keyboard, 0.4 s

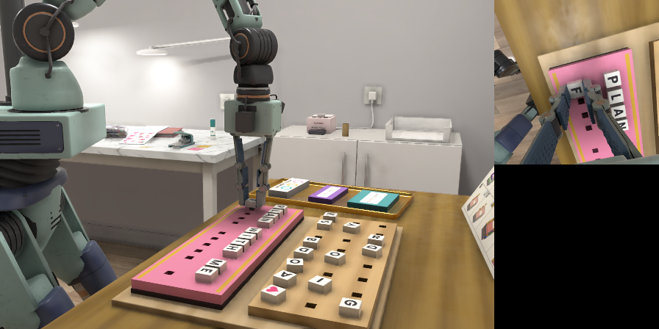R 10 247 929, -1 100 0, 93 1 -36, 22. Base. Camera 307, 0 20 98, 100 0 0

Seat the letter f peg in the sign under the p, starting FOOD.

> f13 x8
